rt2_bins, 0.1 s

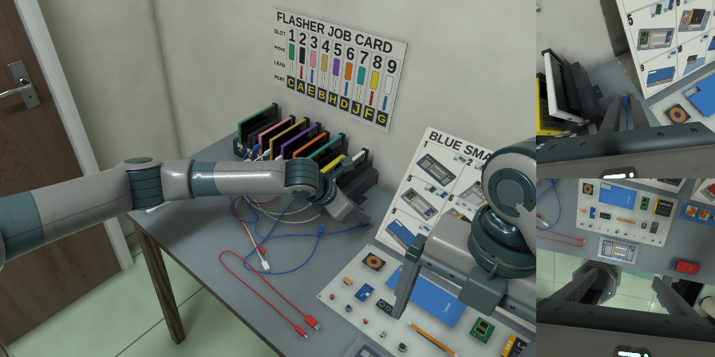R 490 -326 287, 0 0 -100, 0 -100 0, 128. L 844 -38 49, 63 -31 -71, -44 -90 0, 21. Base. Camera 156 -312 756, 59 50 -64, 64 -77 -1

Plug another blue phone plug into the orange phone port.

0 128 128 128 128 128 128 0 129 128 128 127 128 128 214 128 128 128
